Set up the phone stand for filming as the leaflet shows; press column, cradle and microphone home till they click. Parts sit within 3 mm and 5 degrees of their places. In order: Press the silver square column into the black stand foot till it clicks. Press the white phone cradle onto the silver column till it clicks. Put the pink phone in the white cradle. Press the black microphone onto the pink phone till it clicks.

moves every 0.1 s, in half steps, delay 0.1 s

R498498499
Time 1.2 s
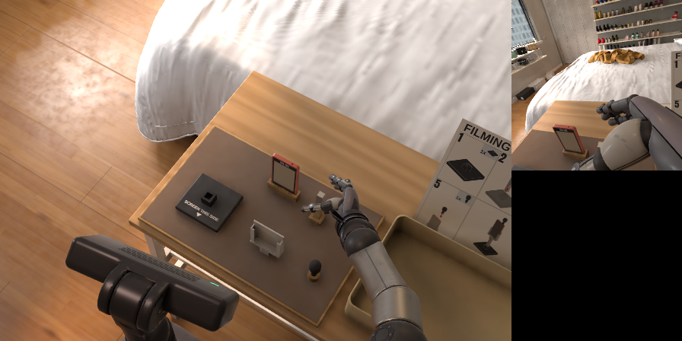C558 R538808424433554550564509576081t513490603i518589604m503589605r489590602e554744321

B499504500
B498514500
B496529501
B494542501
B492553502
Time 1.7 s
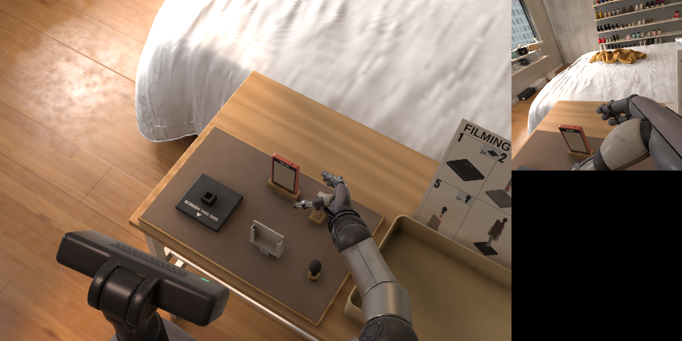C558 R529808429432554550564509576081t513490603i518589604m503589605r489590602e545744327

B492559502
B492561502
B492559501
B492554501
B493545501
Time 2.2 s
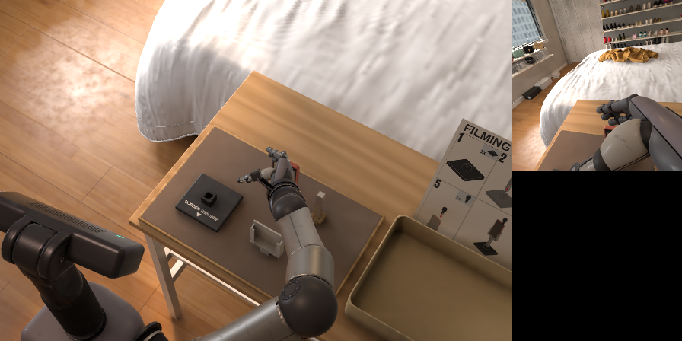C558 R500808445432554549563509577081t513490603i518589604m503589605r489590602e518745341

B495533501
R502500499 B498519501
hold
hold
hold
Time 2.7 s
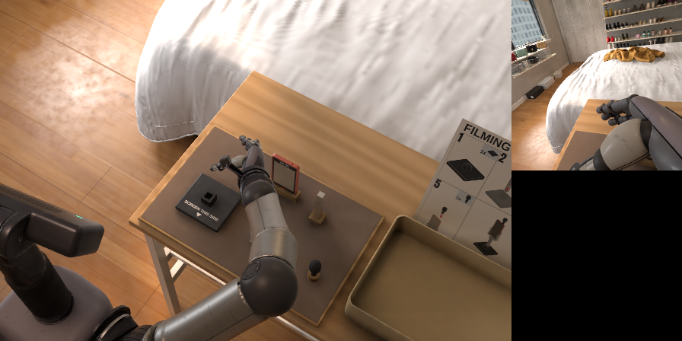C558 R492808450432554549563509577081t513490603i518589604m503589605r489590602e509744347

hold
hold
hold
hold
hold
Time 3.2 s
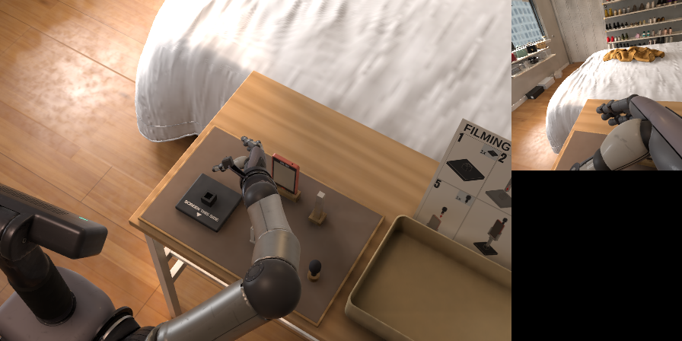C558 R492808449432554549563509577081t513490603i518589604m503589605r489590602e509745346

R515508498e512514495
R534520497e521526493
R562534492501498498500
R584544490500496494500t500504501i500496501m500496500r500496500
R599550486499494489500t500511501i500488501m500488500r500488500
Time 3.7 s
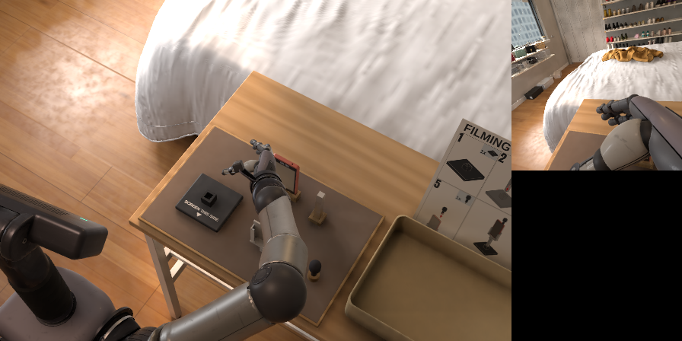C558 R501813448432555549563508577081t513490604i518588605m503589605r489589602e511747347

R606552486497492487500i500487501m500488500r500488500
R612552486496492486500t500513500i500489500m500488500r500489500
R614552486496490484500t500511500i500491500m500489500r500489500
R614552486496490484500t500510500i500495500m500497500r500494500
R612554486497490482500t500503500i500498500m500498500r500498500
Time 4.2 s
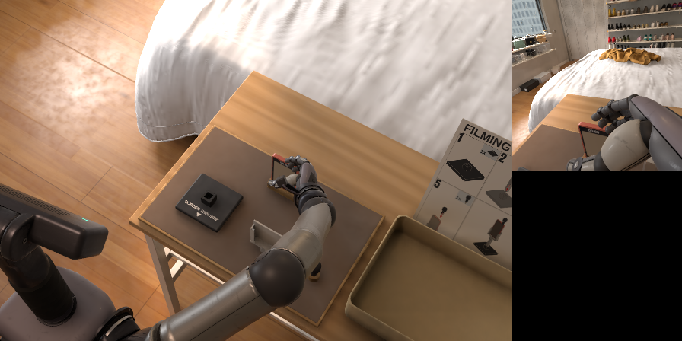C558 R524824445435562544558504581050t513508605i518571606m503571605r490571602e512753355

R608554486498492485500t500508500i500497500m500497500r500498500
R599554488497494487500t501521497i500488499m500492499
R575554490499496489500t500503500i500498500m500499500
R552548494t500494500m500499500
R526534495500498494500m500502500
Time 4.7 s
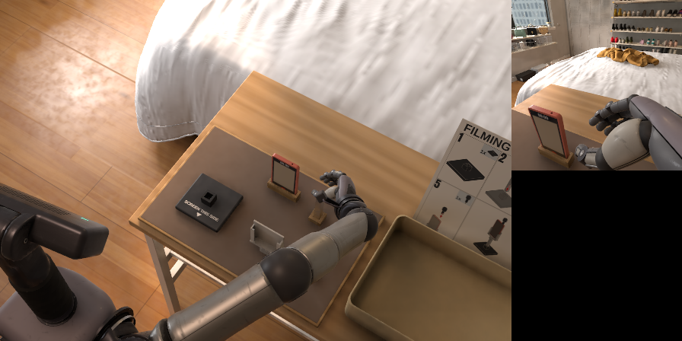C558 R543836443438568539554501584038t513517604i518566606m503569605r490569602e515767361

hold
R501504498501500498500
hold
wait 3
R496496501
hold
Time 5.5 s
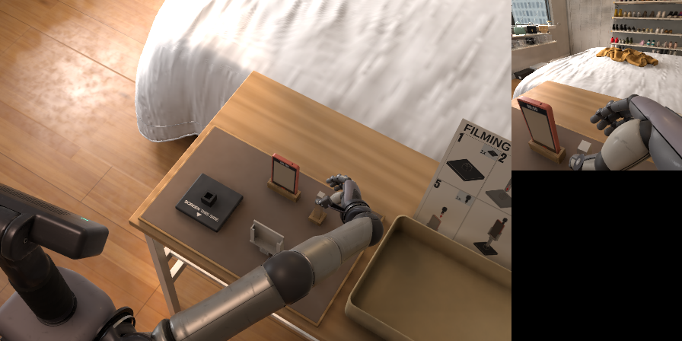C558 R545838442439569539554500584046t513510604i518568606m503569605r490569602e516769361

hold
hold
hold
R493522504e499516512
R490550507
R489582509
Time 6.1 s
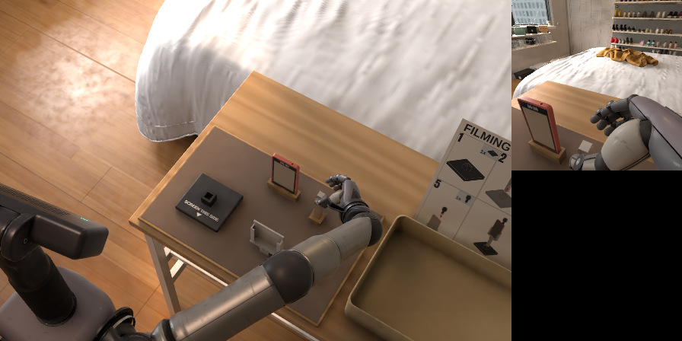C558 R544841443439569539554500584046t513510604i518568606m503569605r490569602e516771363

R492598508
R495594503
R496576501
R496546499
R496522499
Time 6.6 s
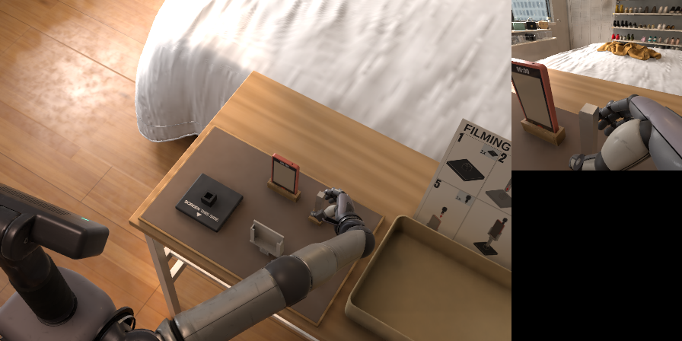C558 R543859444439569539554500584046t513510604i518568606m503569605r490569602e516785366

hold
Rt500505500i500496500m500496500r500496500
Rt500506500i500495500r500495500
Rt500506500i500495500m500495500r500495500
Rt500505500i500494500m500495500r500495500
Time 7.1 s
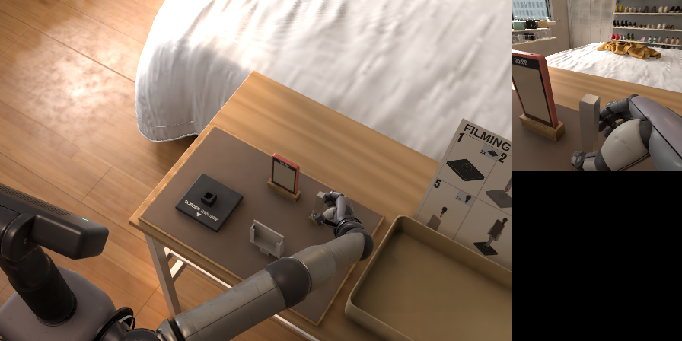C558 R543860444439569539554500584037t513515604i518564606m503565605r490565602e516786366

Rt500504500i500494500m500496500r500495500
Rt500504500i500494500m500496500r500495500
Rt500504500i500494500m500496500r500495500
Rt500504500i500494500m500496500r500495500
Rt500504500i500494500m500496500r500495500
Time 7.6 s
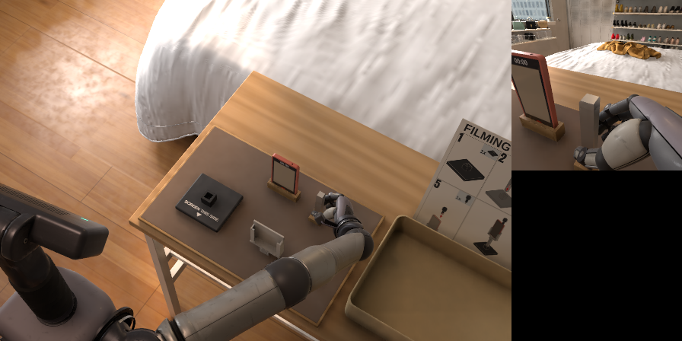C558 R543860444439569539554500584024t513521605i518555606m503559605r490558602e516786366

Rt500504500i500493500m500496501r500495500
Rt500504500i500493500m500496501r500494500
Rt500504500i500493500m500495500r500494500
Rt499500500i500498499m500494500r500494500
Rm500494500r500494500
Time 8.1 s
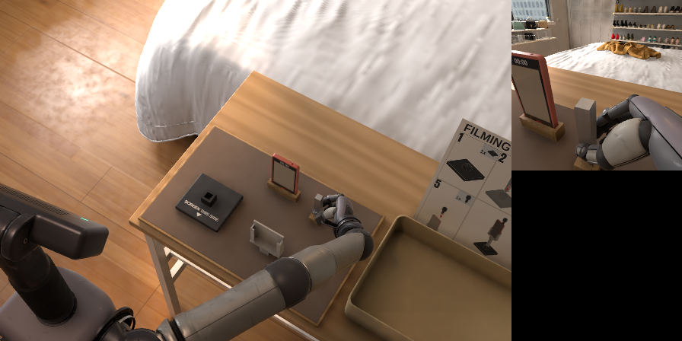C558 R543859444439569539554500584015t513523605i518549607m503552606r490549602e516786366

Rm500494500r500494500
Rr500495500
Rt501509498i500495499m500499499
Rt501515496i499493498m500498498
Rt502518495i499491497m500497498
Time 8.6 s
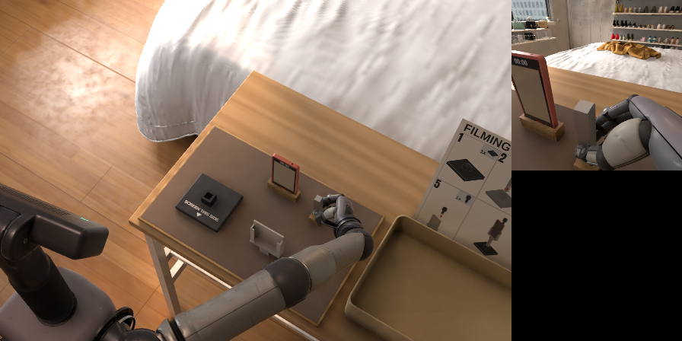C558 R543859444439569539554500584013t512524605i518548606m503549606r490543603e516786366

R498486499m500495497
R498464499i500490496
R496440499
R492420500
R468418503
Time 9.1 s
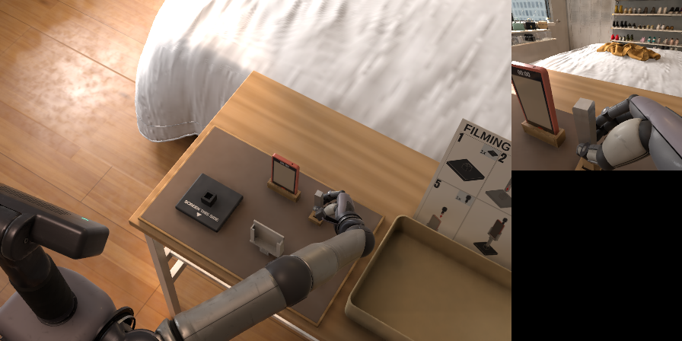C558 R543852444439569539554500584012t512524605i518547605m503549605r490542603e516779364

R437426511e487410486
R402444516
R376462519
R361476521500502500500
R357488522500504500500
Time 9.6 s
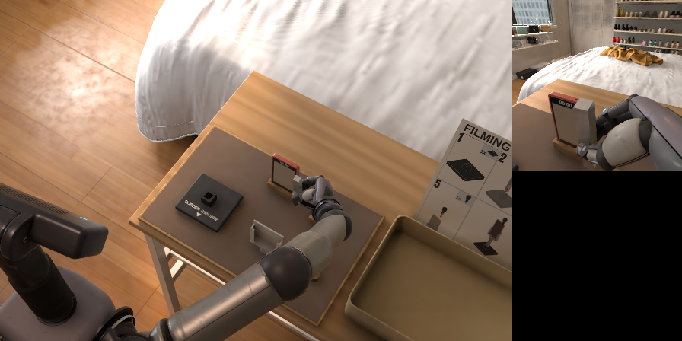C558 R524841448440569540555500584012t512524605i518547605m503549605r490542603e515764360

R372494520499504502500
R401496514498504501500e525530461
R431496510498502499500e523536471
R442498507500500500500e509518490
R446500506
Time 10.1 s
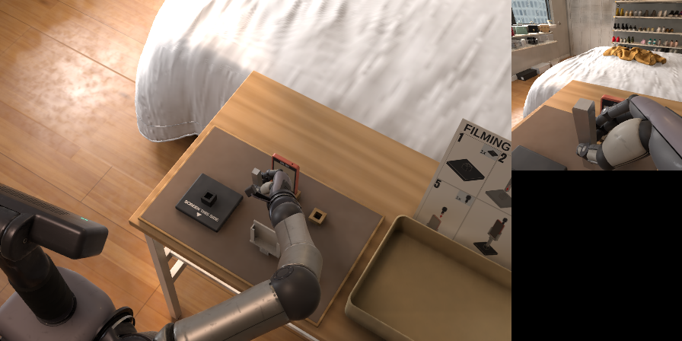C558 R505841451440569541557500582012t512524605i518547605m503549605r490542603e519768353

R448502506
R443502511500500500500
R417506514
R393512518
R384518520499502498500
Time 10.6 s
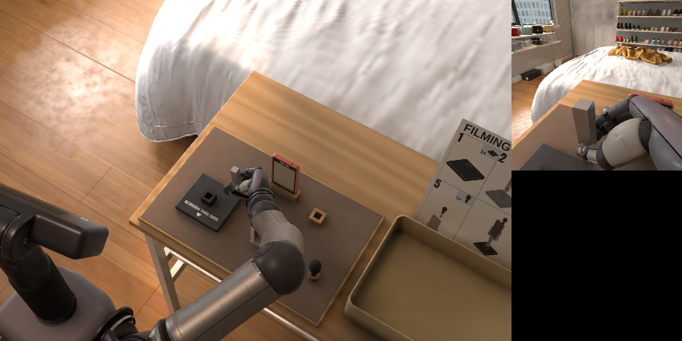C558 R490842453439568541556501583012t512524605i518547605m503549605r490542603e509758367

R398524517
R428530511
R457530505
R481522501
hold
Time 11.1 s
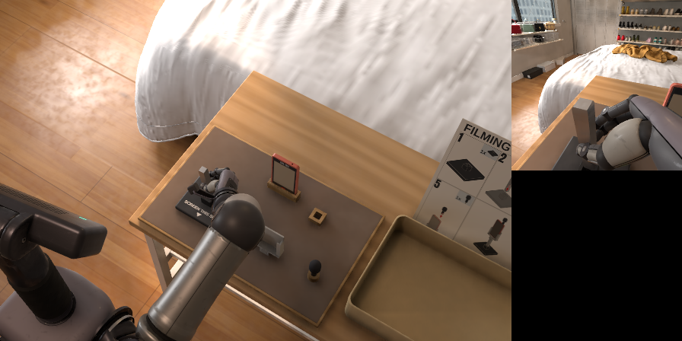C558 R476847456441569541557501582012t512524605i518547605m503549605r490542603e496756379

hold
hold
hold
R499500502498502506500
R503504505495504511500i498489496m501496499
R503506505494504513500
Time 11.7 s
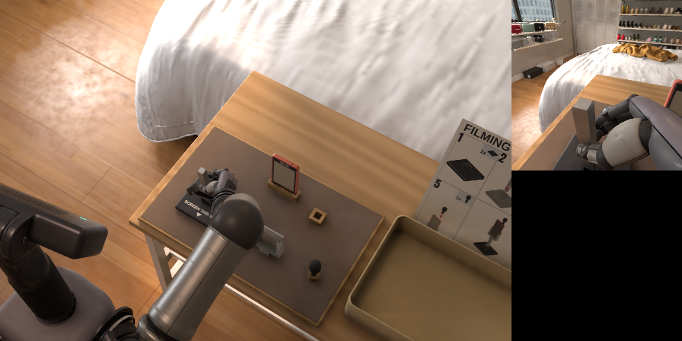C558 R476848456439568541558503581012t512524605i518547605m503549605r490542603e497757379

R501510502
R500510500
R498512499e508514500
R498512499
R498514499
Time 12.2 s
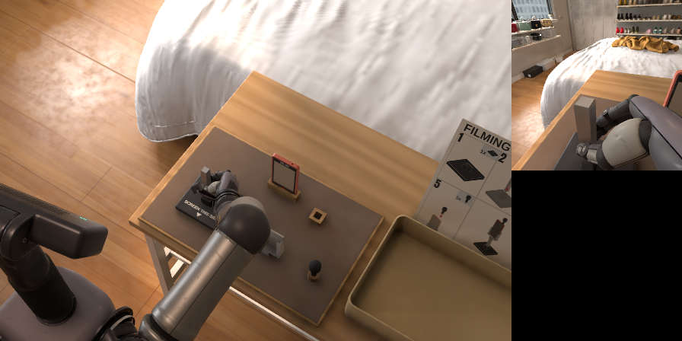C558 R476850457437566541559506581011t513525605i516548606m504549606r490542603e499760379

R499516498
R498498499
Rt499515496
hold
hold
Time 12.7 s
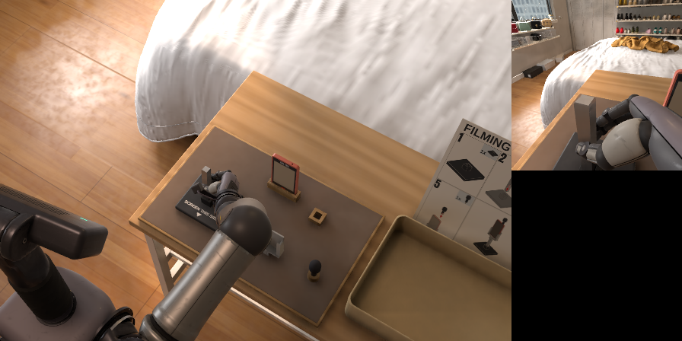C558 R476850457437566541559506581011t513525605i516548606m504549606r490542603e499760379

hold
hold
R498492499
R498484499
R498484499
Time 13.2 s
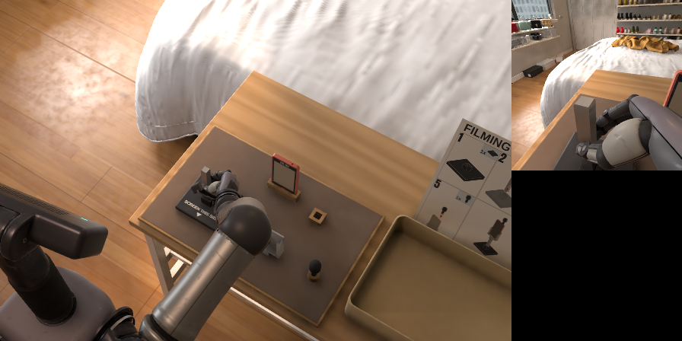C558 R476849457437566540559507581011t512525605i516548606m504549606r490542603e499759379

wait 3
R498498499
hold
hold
R499498498502500499500
R499502498503500497500
R498506499
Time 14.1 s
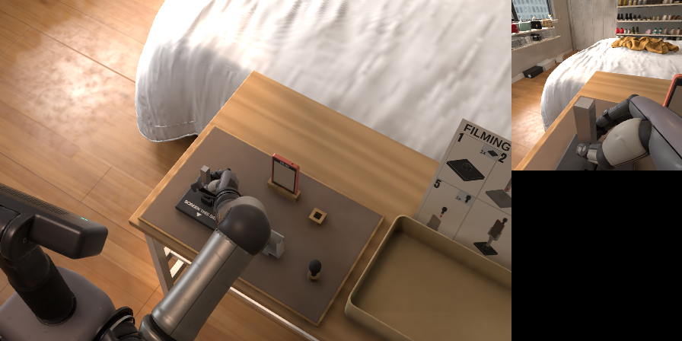C558 R476848457437566541559506581011t512525605i516548606m504549606r490542603e498758378

R498510499
R498512499
R498512499
R498512499
R498512499
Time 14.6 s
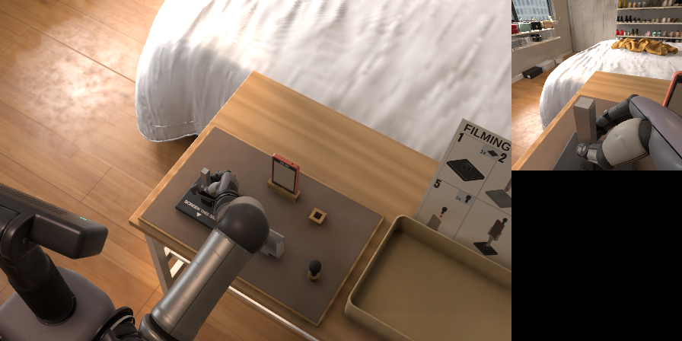C558 R476850457438567541559505581011t512525605i516548606m504549606r490542603e498760380

R498512499
R498514499
R498514499
R498512499
R498512499
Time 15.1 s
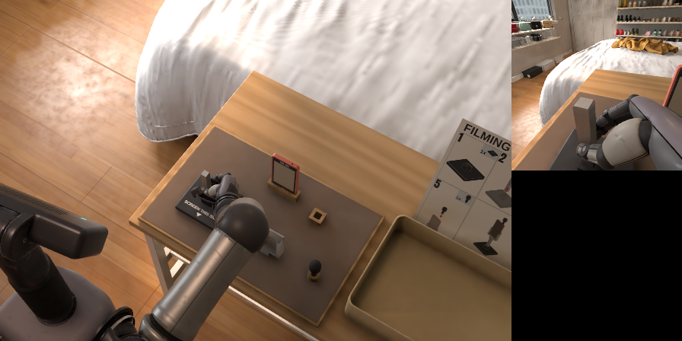C558 R476853457438567541559505581012t512525605i516548606m504549606r490542603e498762381

R498512499
R498512499
R498512499
R498512499
R498514499
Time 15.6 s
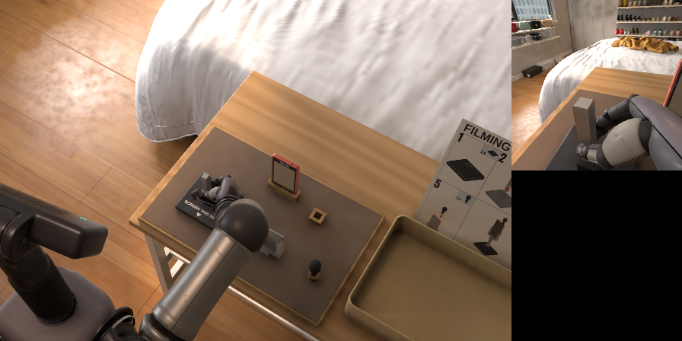C558 R476856457438567541559504581011t512525605i516548606m504549606r490542603e498764382

R496516499
R498498499500500500500
R498498499498500499500t499514495
hold
hold
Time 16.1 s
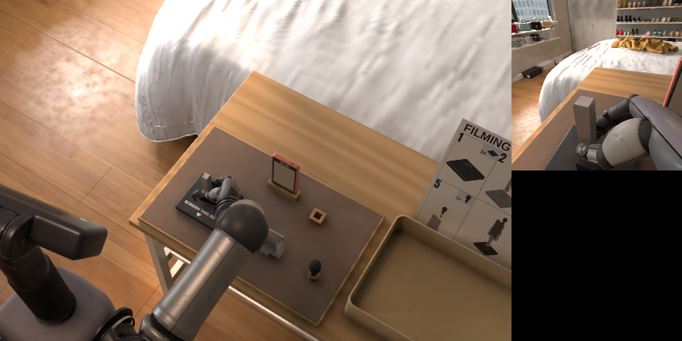C558 R477856457438566542559504581012t512524605i516548606m504549606r490542603e498764382

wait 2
Rt500514496
Rt500510498i501496498m499499499
Rt497490502i502520501m499511501r499508502
Rt500465498i502546494m499537498r498529503
Rt501454492i501557486m500553490r497554494
Rt501457486i499541485m500548485r500556485
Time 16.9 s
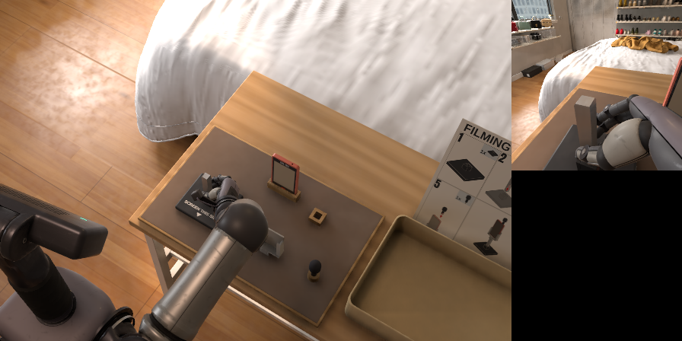C558 R476856457438567541559505581056t511506606i518577605m503571607r488560606e498764382

Rt501473486r502538485
Rt501486490i500509494r503517490
Rm501504497r502508494
R498498499i500503498
R504488493488500505500t500499498m500501499
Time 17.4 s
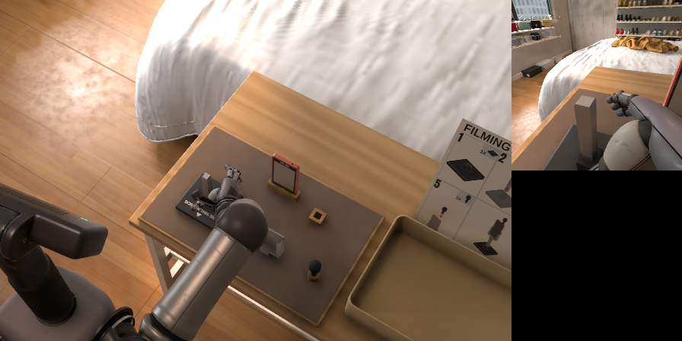C558 R476856457438567541559505581081t513469590i518610590m503610592r490609589e498764382

R513478485476502510500
R522466479465504515500
R528462475458508515500
R530458475457510513500
R528458473456512508500
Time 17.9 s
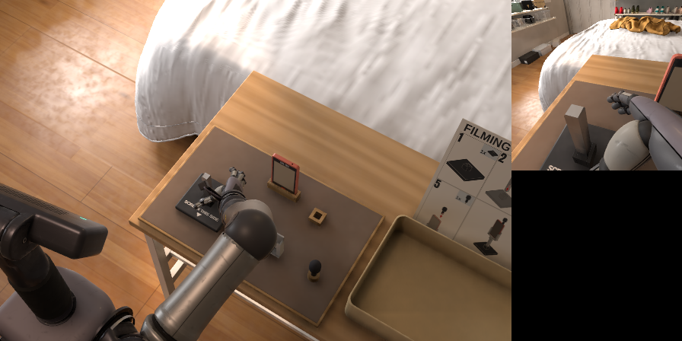C558 R480852453433568530560525576081t513469589i517610590m503611591r490611588e504759374

R526458472457514505500
R526460472458518503500
R524462473461522499500
R524462473464526494500
R522464473468530489500
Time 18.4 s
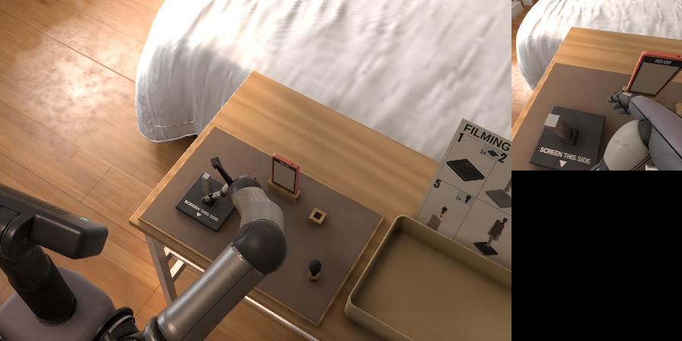C558 R486844447434573517567547557081t513469589i517610590m503611591r490611588e503752368

R521466470473532484500
R515474477481524486500e463460500
R508484488490514491500e501490490
R504494495e535518481
Re551534475
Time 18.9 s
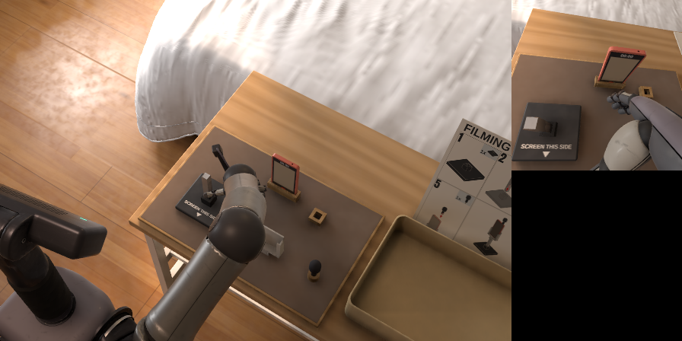C558 R490839442443580516579549537081t513469589i517610590m503611591r490611588e498745368

Re558544472
Re560552471
R500496500501502498500t500502503i500495504m500496503r500497503e556554472
R507490491498512493500t500509508i500488509m500488509r500489509e531526478
R513482483496524484500t500509508i500496503m500497502r499494505
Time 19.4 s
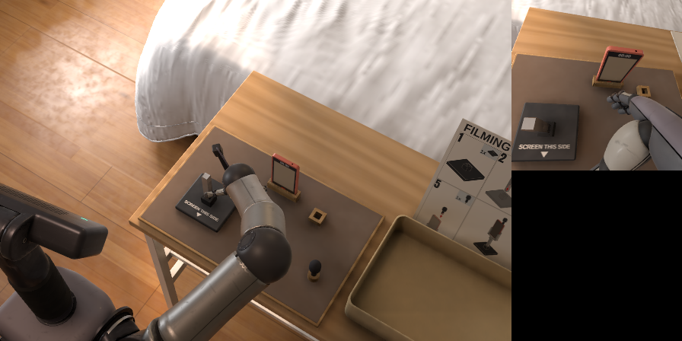C558 R490839442443581516580548536081t513470590i517608592m503609593r490609589e509754362

R515476477496532478500t500504503i500498501r499495504
R514476473499536475500i500496503m500496503r500496503
R514478473503538474500t500504503i500495504m500496504
R516482471507538475500t500501501m500495504r500497502
R518484472509538474500t500502501m500497502
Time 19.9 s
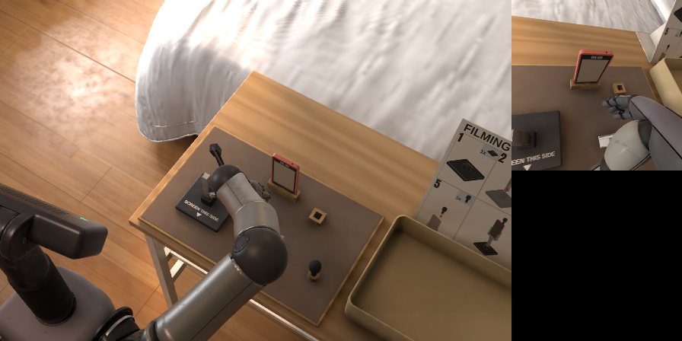C558 R494835438461588527592536516081t513478597i517600598m503601599r490600597e502744361

R518488472511536474500t500502501i500499500
R516490473513536475500t500501500i500497501m500498501
R516492473515536475500t500499500i500499500
R516494471517536476500t500501500
R518496472519536476500t501501501i500501500
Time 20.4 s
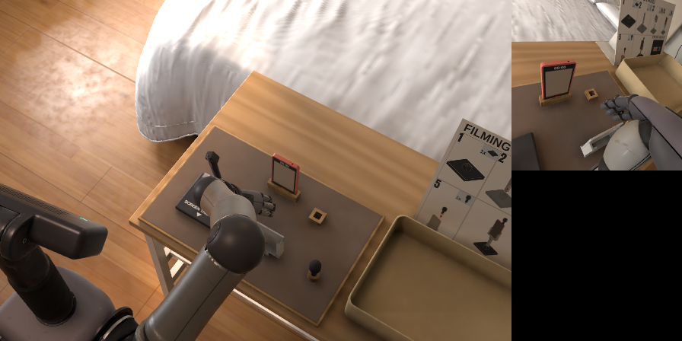C558 R499833433486590542598518493081t513479598i517597599m503599600r489599597e493737363

R519500470521536477500t500501501
R519504468521536477500
R519510468520536479500
R521516469520536479500
R521524469522536481500
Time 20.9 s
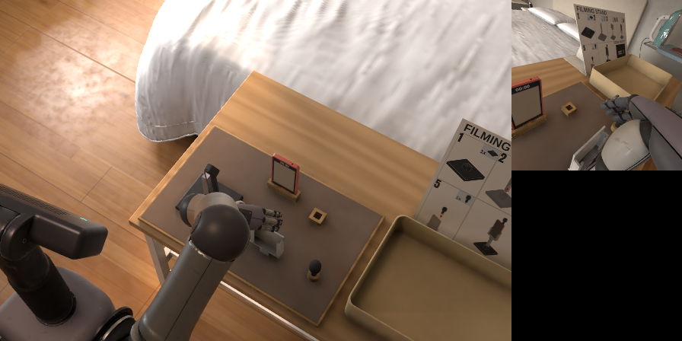C558 R504833426513583554595505470081t513480599i517598599m503599600r489599597e489738369

R521534470522536481500
R515546475524536482500
R509552484523534484500
R503542490518526488500
R499524496
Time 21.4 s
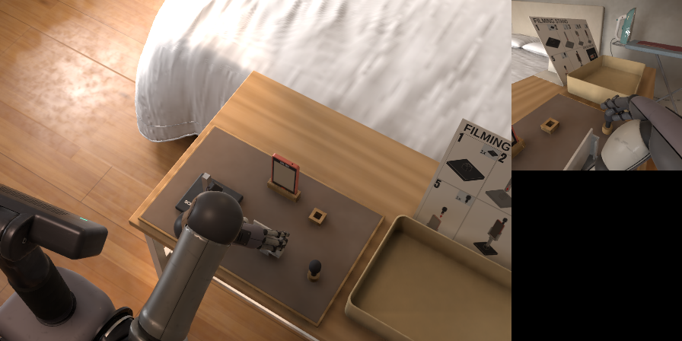C558 R508841422537571560585500447081t513480599i517598599m503599600r489599597e487747380

R499508498505506497500
hold
hold
hold
R503512505
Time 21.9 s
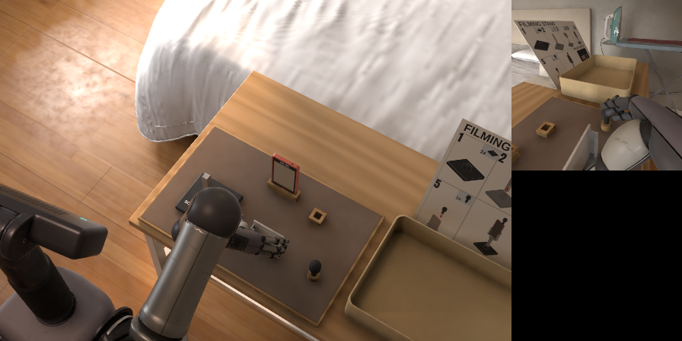C558 R509843421541568561583500444081t513480599i517598599m503599600r489599597e486749381

R507528510
R509544513501498498500
R507552510
R503550505
R499540502
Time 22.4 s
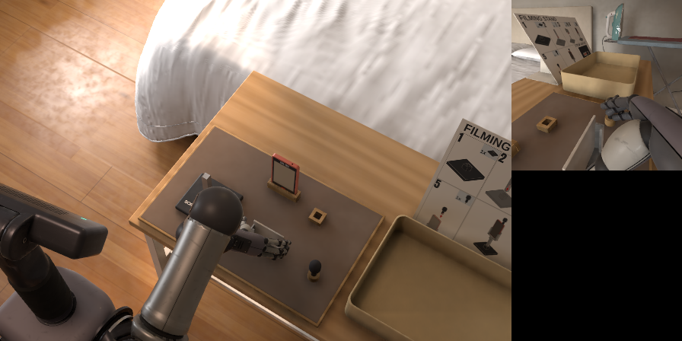C558 R510851423541567561583500444081t513480599i517598599m503599600r489599597e487756386

R498526499
hold
hold
Rt500504502i500494503m500496503r500495503
Rt500506503i500494504m500495503r500494503
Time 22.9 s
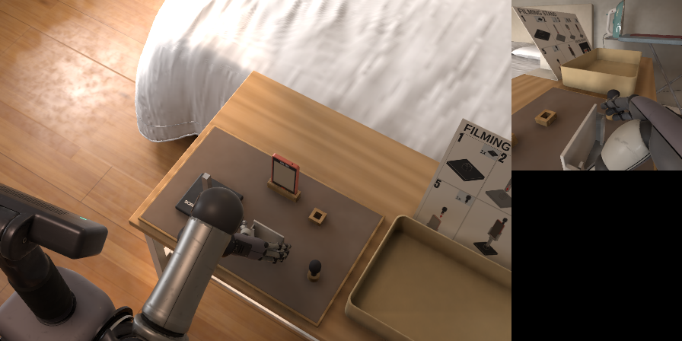C558 R510855423541567561583500444081t513481599i517597600m503598601r489598598e487759387

Ri500494503m500495503r500494503
Ri500494503m500494503r500495503
Rt500506502i500494502m500495502r500496502
Rt500505502m500495501r500495501
Ri500497501m500495500r500495501
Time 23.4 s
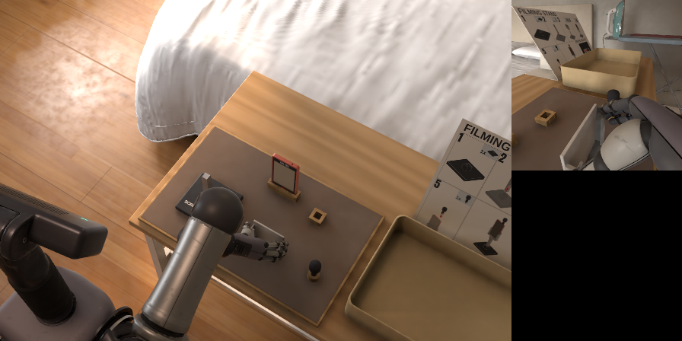C558 R510855423541567561583500444081t513489603i517587605m503589605r489590602e487759387

Rt500502501i500495501m500494500r500494500
Rt500502501i500493501m500494501r500494500
Rt500500501i500498500m500494500r500495500
Rt500499500m500499500r500494500
Rt500517504i500491502m500496501
